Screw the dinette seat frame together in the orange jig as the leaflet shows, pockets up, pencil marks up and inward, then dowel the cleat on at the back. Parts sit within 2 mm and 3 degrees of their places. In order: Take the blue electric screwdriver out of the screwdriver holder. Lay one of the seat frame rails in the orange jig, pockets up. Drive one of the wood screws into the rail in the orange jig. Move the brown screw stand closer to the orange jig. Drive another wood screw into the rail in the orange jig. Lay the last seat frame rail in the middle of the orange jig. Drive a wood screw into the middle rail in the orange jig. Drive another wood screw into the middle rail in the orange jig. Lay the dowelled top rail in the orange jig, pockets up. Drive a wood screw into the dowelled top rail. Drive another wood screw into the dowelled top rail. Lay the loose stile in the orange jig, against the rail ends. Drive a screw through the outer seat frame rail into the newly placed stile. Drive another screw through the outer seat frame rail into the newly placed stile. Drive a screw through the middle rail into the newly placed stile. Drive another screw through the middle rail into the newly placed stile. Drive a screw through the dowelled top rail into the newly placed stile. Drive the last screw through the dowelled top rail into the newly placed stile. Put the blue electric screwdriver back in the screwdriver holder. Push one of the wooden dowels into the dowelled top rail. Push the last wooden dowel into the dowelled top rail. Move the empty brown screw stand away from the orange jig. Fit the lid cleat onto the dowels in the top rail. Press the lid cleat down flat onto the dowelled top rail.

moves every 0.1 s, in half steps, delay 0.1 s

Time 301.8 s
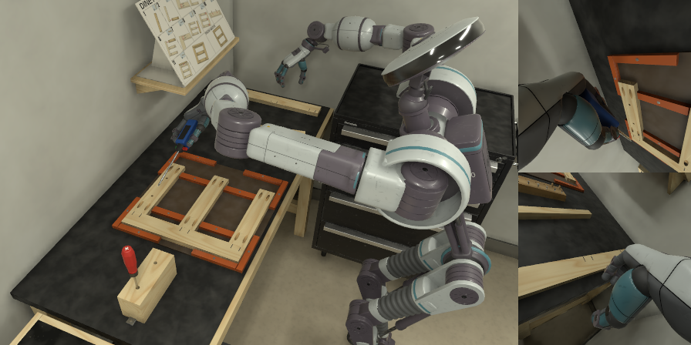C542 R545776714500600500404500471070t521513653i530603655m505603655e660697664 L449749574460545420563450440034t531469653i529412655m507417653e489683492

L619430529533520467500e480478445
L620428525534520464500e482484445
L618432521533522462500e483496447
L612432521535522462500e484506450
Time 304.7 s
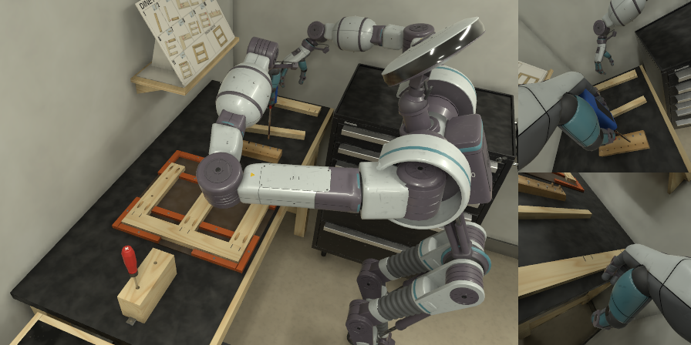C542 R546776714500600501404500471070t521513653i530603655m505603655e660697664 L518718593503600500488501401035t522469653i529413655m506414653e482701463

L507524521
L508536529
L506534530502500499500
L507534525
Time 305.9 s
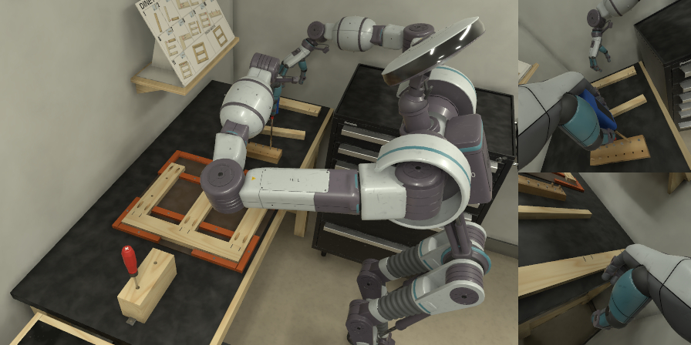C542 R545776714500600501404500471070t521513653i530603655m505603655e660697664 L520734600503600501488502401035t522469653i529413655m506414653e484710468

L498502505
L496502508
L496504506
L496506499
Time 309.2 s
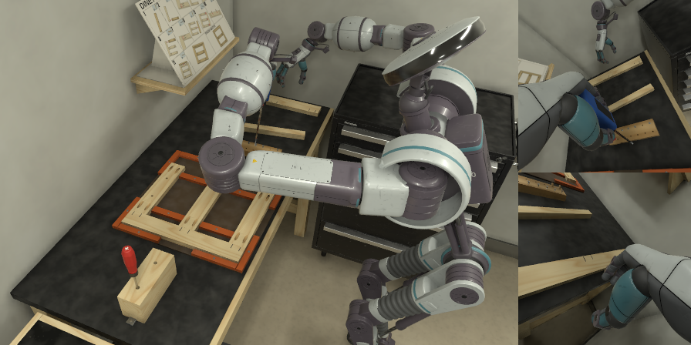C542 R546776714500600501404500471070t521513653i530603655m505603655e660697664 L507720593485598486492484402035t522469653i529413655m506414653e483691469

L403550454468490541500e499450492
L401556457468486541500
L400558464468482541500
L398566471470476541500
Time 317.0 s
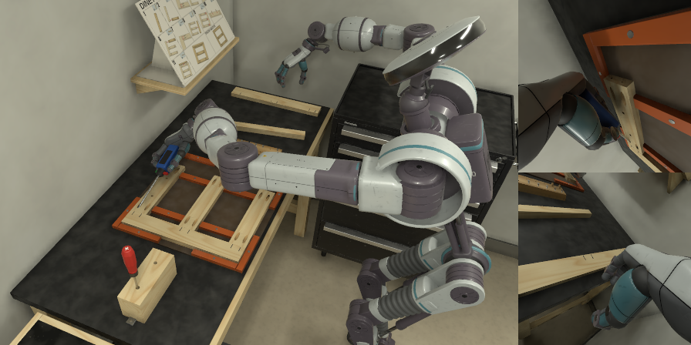C542 R546776714500600500404500471070t521513653i530603655m505603655e660697664 L423775561463529412576454453034t530469653i528412655m506418652e492714491

R472498499502490499500 L490502484
R448500504500480500500 L500496506
R425502506500468500500e397518510 L509490531e515490535
R419502506502462499500e379516506 L517478547e519484546
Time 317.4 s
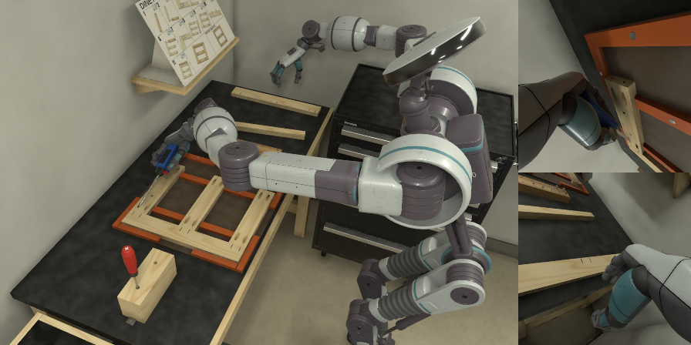C542 R536776714500600501409500458070t521513653i530603655m505603655e647700665 L423774562464529411575453454035t523469653i529413655m506415653e493714494

R428496501502462499500 L521454546e513474536
R444494493502462499500 L520438527501502497500e499468509
R454484478500458500500 L514424493503508497500e474458465
R457478464500456500500 L510422462505514496500e458454426
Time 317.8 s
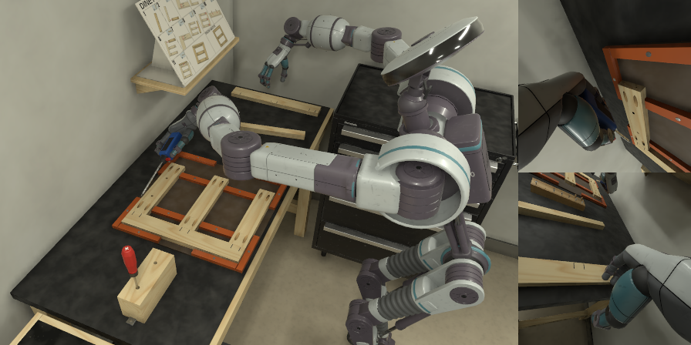C542 R523775713499600500428499431070t521513653i530603655m505603655e626702664 L427760568461530413572452451035t521469653i529413655m506414653e493707497

R462478454501454497500 L508434427506520494500e446446379
R467476450501454497500 L508438406507526491500e446442350
R477484453501460497500 L509444388507530491500e454450325
R484492461501466497500 L509446378509532490500e469460314
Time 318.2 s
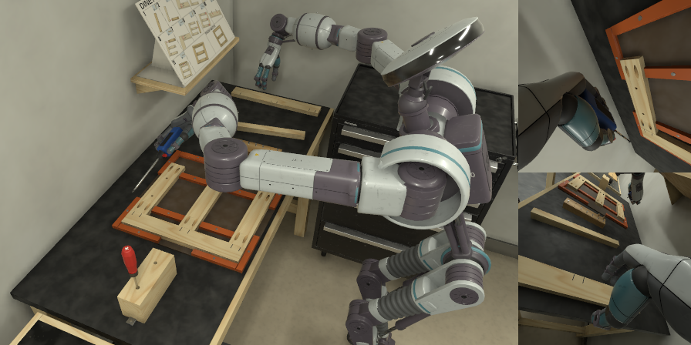C542 R517771703499600501452501412070t521513653i530603655m505603655e614702662 L428749549446537425558452434035t521469653i529413655m506414653e482696467

R491512469499474498500 L504448371509532488500e484468310
R490530474500480500500 L499446368510530488500e501470308
R495546485499488498500 L497452367510530488500e517474311
R495548493500494500500 L493448369509528488500e531476316
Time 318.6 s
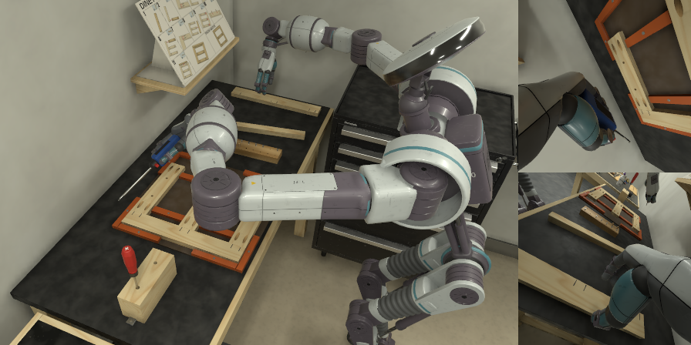C542 R515777698500600500464500407070t521513653i530603655m505603655e608704661 L428738523433546442537453420035t521469653i529413655m506414653e482690427

R499534498500498500500 L488446368509528488500e546478322
R502516499 L486448367509526488500e558482332
L482446368509524488500e568484341
L478446368509522488500e573488361
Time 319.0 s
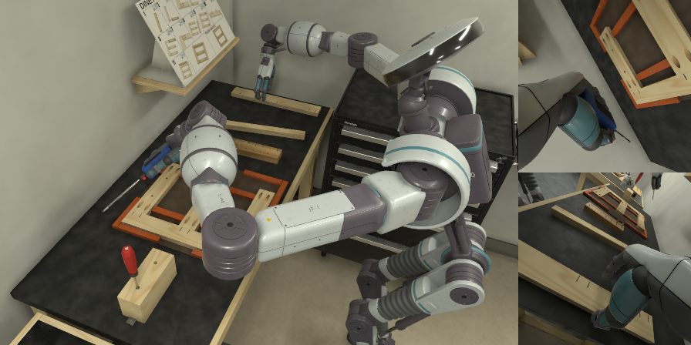C542 R515781698500600500464500407070t521513653i530603655m505603655e607706660 L425728497427554458518456412035t521469653i529413655m506414653e494686392

L473448372510520488500e577492372
L467444374510518488500e578490387
L465446374509516488500e571494408
L462440378509512488500e563492426
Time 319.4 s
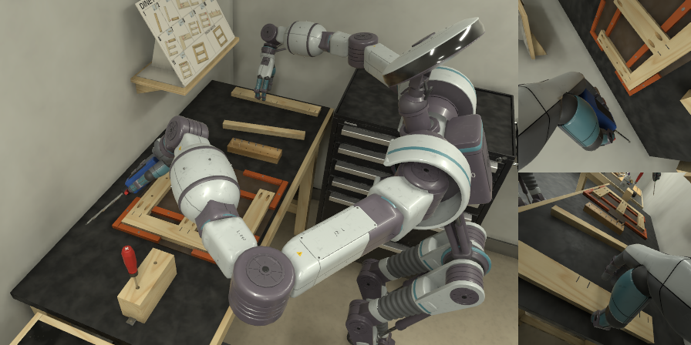C542 R515781698500600501464500407070t521513653i530603655m505603655e607706660 L419719475427561471504461408035t521469653i529413655m506414653e510684369

L460442378510510488500e554494442
L457440382510508488500e545496454
L457442382510504488500e535494466
L456442384510502488500e527494475
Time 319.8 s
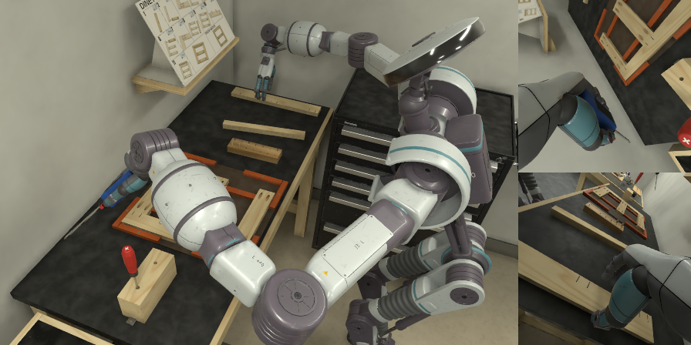C542 R515781698500600501464500407070t521513653i530603655m505603655e607706660 L411707450431569480495468406035t521469653i529413655m506414653e520683359

L456442390509500490500e517490483
L460446402507500491500
L468458422505498492500
L477470447504498494500
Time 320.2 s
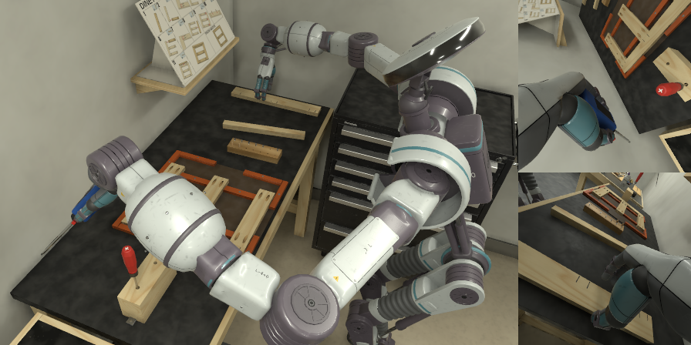C542 R515781698500600501464501407070t521513653i530603655m505603655e607706660 L404697430436575486492475404035t521469653i529413655m506414653e523682357

L486482473
L497492491
hold
hold
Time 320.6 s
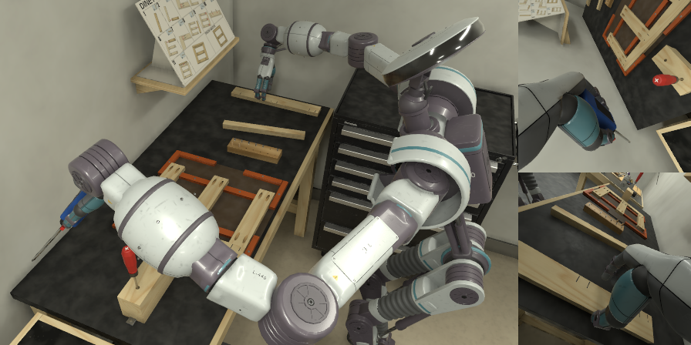C542 R515781698500600501464500407070t521513653i530603655m505603655e607706660 L402695426436576486492475403035t521469653i529413655m506414653e522681357

hold
hold
R500516500
R500530500
R500538500
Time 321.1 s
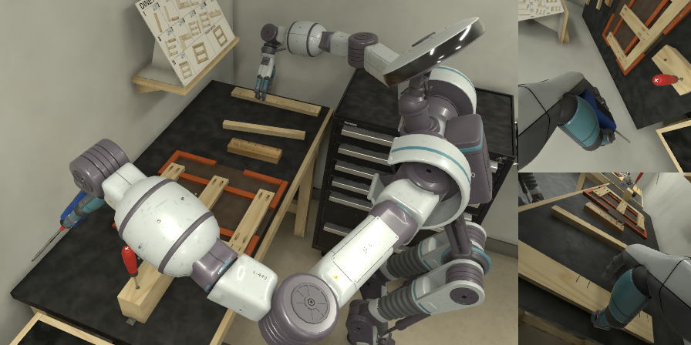C542 R515783698500600501464500407070t521513653i530603655m505603655e606707660 L402695426436576485493475403035t521469653i529413655m506414653e522681357

R498530501
R500520500
hold
hold
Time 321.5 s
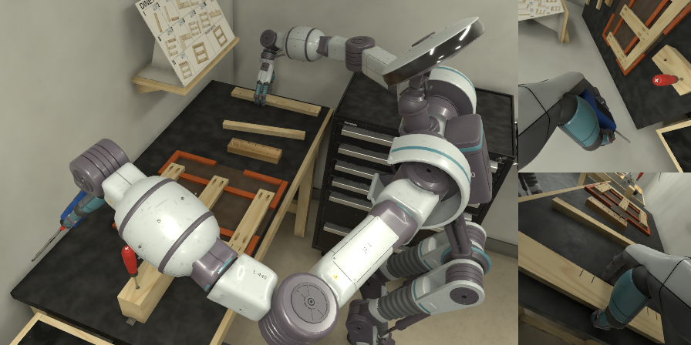C542 R515788698500600500464500407070t521513653i530603655m505603655e605709659 L402695426436576485493475403035t521469653i529413655m506414653e522681357

Rt500502500i500498500m500498500
Rt500505500i500495500m500495500
R501500502
Rt500504500i500495500m500495500
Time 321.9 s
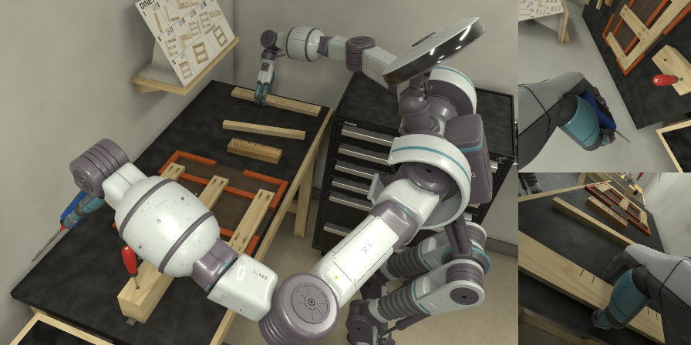C542 R515788698500600501464500407064t521516653i530600655m506600655e605709659 L402695426436576485493475403035t521469653i529413655m506414653e522681357

Rt500504500i500495500m500495500
Ri500495500m500495500
Rt500499500i500495500m500495500
Rt500499500i500499500m500499500
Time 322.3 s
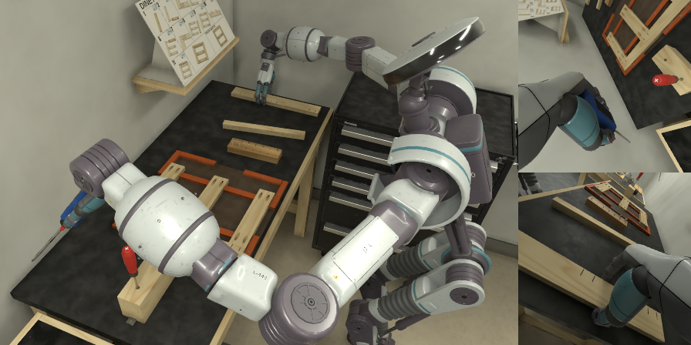C542 R515788698500600500464500407056t521518653i530594655m506594655e605709659 L402695426436576485493475403035t521469653i529413655m506414653e522681357

Rt501513499i500492499m500496499
Rt502528495i499485497m500493498
Rt503537491i499478495m501489497
hold
Rt503536491i500476494m501486496
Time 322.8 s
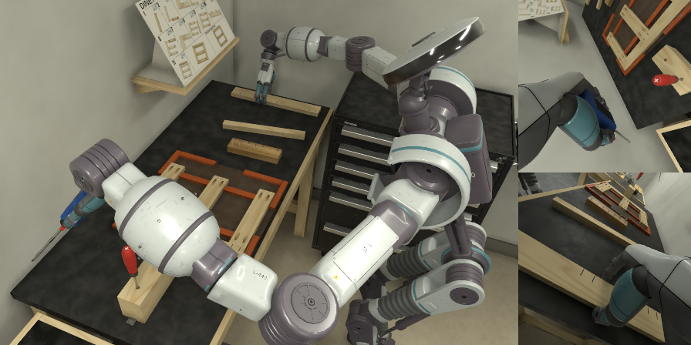C542 R515788698500600500464500407052t521521653i530593655m506594654e605709659 L402695426436576485493475403035t521469653i529413655m506414653e522681357

hold
hold
R502474499
R502448499
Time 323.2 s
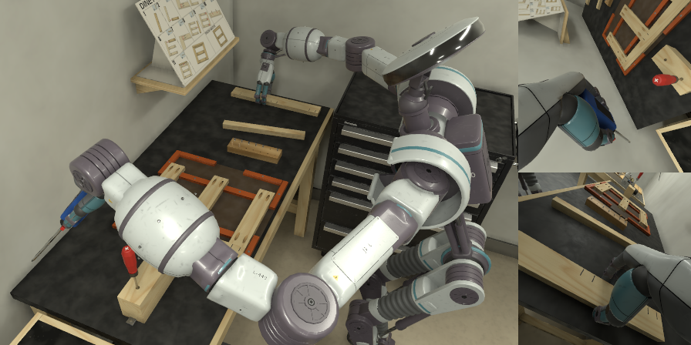C542 R515785698500600501464501407052t521521653i530593655m506593654e606709659 L402695426436576485493475403035t521469653i529413655m506414653e522681357

R502426499
R500422494e515464507
R494434479500502500500e521468511
R487452458499504498500e529478509
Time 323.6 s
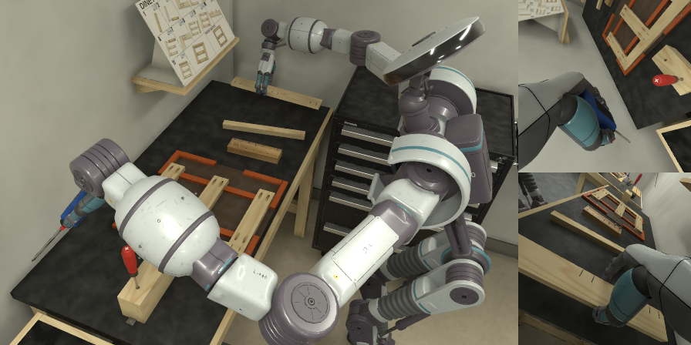C542 R514772697499600501463501407052t521521653i530593655m506593654e610702661 L402695426436576486493475403035t521469653i529413655m506414653e522681357

R477478425499506498500e537490508
R466486400498510501500e541492508
R461496380498512501500e534500507
R459500370498512501500e525502506
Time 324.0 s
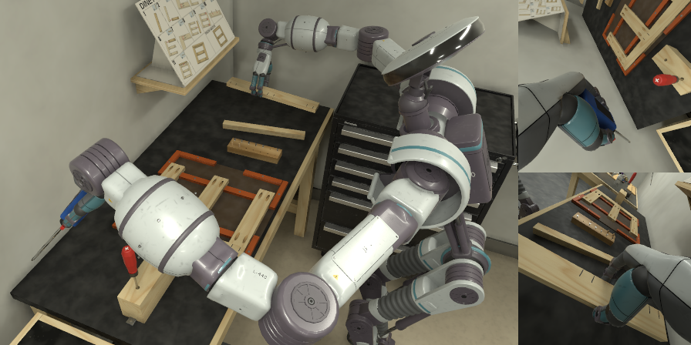C542 R508769678500600502458502409052t521521653i530593655m506593654e618701663 L402695426437576485492475403035t521469653i529413655m506414653e522681357

R456498367496510501500e511500502
R458504366496510501500e504502501
R454500368498510501500e493498498
R454502368498508501500e480502497
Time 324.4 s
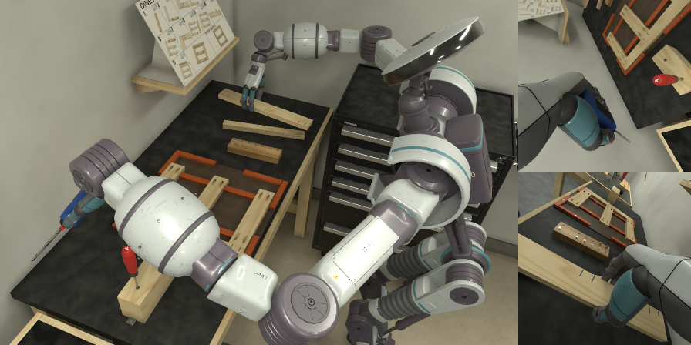C542 R500769650500600502451501413052t521521653i530593655m506593654e619700663 L402695426436576485493475403035t521469653i529413655m506414653e522681357

R452498368496506501500e468500494
R452500368
R450498367498502501500
R451500369e441504485
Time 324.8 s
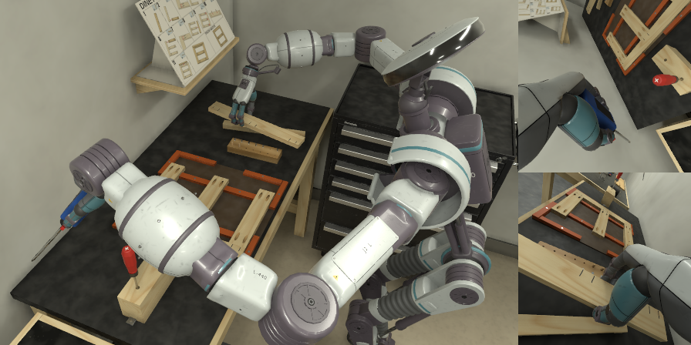C542 R490769623500600501448501414052t521521653i530593655m506593654e611701661 L402695426436576485493475403035t521469653i529413655m506414653e522681357

R447496370499496503500e429496481
R444494374499492503500e421500475
R442492374498490501500e412504468
R437492378498488501500e405506460
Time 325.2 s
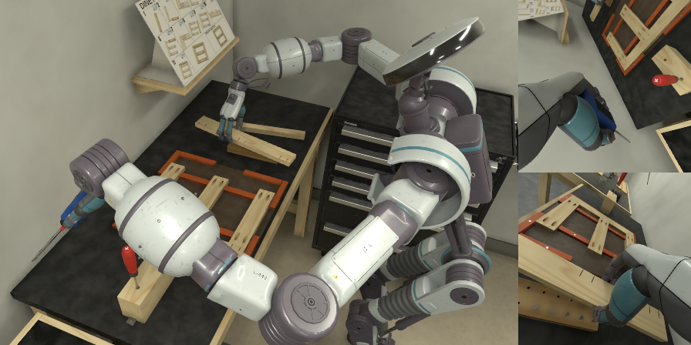C542 R479769596499600501452500412052t521521653i530593655m506593654e595701656 L402695426436576485493475403035t521469653i529413655m506414653e522681357

R437492385498486501500e403506454
R440500394500484500500e406506451
R451512418500486500500e422508456
R466528442500490500500
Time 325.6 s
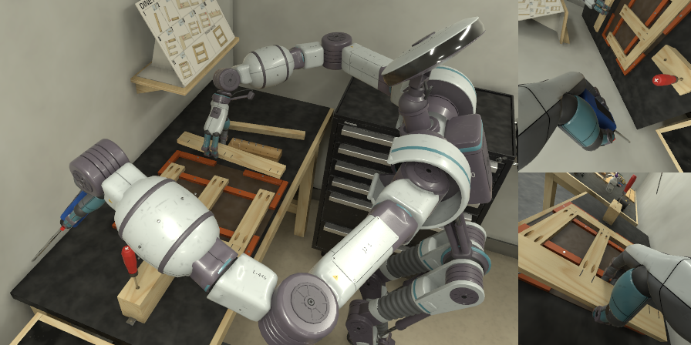C542 R467769574500600500462500408052t521521653i530593655m506593654e575702646 L402695426436576485493475403035t521469653i529413655m506414653e522681357

R483540472
R494540489498498501500
R500524500 L503496501
R502508499
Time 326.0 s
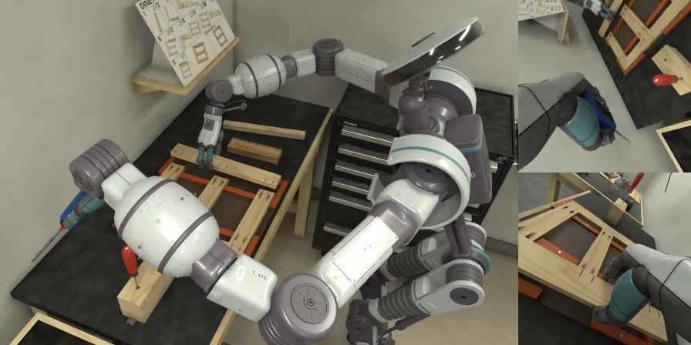C542 R465777570500600500464500407052t521521653i530593655m506593654e572707643 L402695426436576485493475403035t521469653i529413655m506414653e522681357

Rt504536490m500487497
hold
R502500499
R500508500499500496500
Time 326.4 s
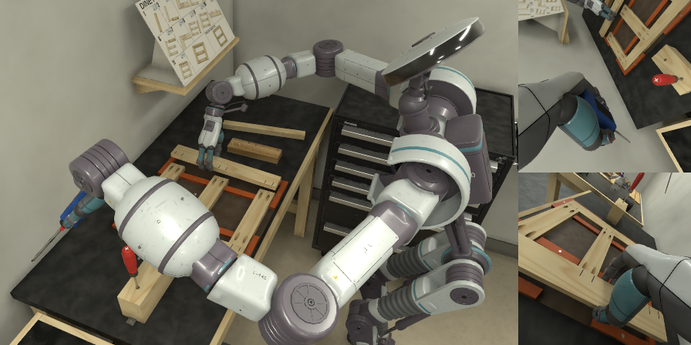C542 R465777569500600500464500407052t522521653i530593655m506593654e572707643 L402695426436576485493475403035t521469653i529413655m506414653e522681357

R498518501498500494500
R498522501498500494500
R498522501499502496500e494506494
R499522498e492502495
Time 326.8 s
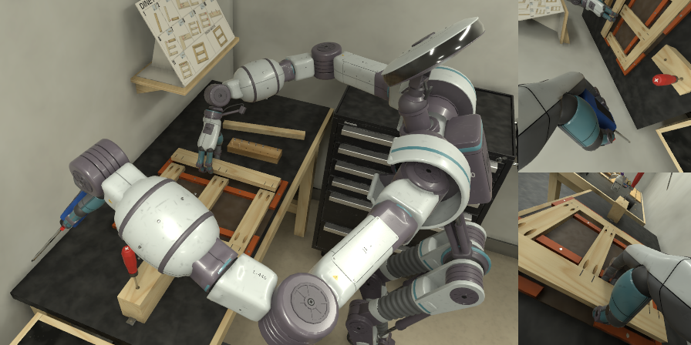C542 R464782570503600499463500407052t522521653i530593655m506593654e570709642 L402695426436576485493475403035t521469653i529413655m506414653e522681357

R499522498499500498500e494506494
R501522497
R499520498
R500512500
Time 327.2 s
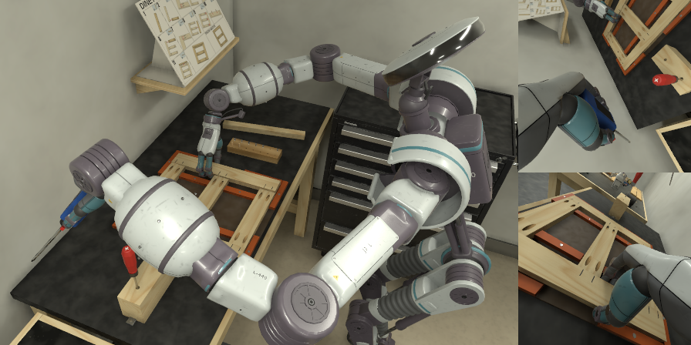C542 R464786569504600498463500407052t522521653i531592655m506593654e569711641 L402695426436576485493475403035t521469653i529413655m506414653e522681357

hold
hold
hold
R500502500t503528494i499482496m500491498 L511498524503496497500
Rt501510499i500494499m500497499 L522498549505494496500
